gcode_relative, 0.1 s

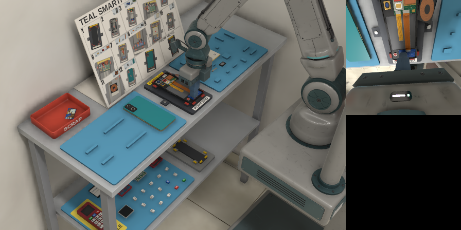R 423 124 38, -1 0 -100, 7 -100 0, 0. Base. Camera -347 1124 1134, 47 -55 -69, -74 -67 4

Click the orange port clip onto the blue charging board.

G91 G1 X0.0 Y0.0 Z2.8 A0.0 B0.0 C0.0 S0.4
